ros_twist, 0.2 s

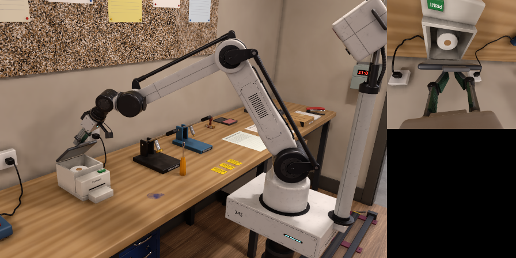R 439 -755 211, 21 -57 -79, 94 34 0, 15. Base. Camera 1157 442 751, -73 -59 -33, -64 77 4

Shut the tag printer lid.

twist: {linear: {x: 0.002, y: 0.060, z: -0.138}, angular: {x: -0.06, y: -0.03, z: 0.00}}
gripper: {position: 0.015}
cmd_vel: {linear: {x: 0.000, y: 0.000}, angular: {z: 0.00}}
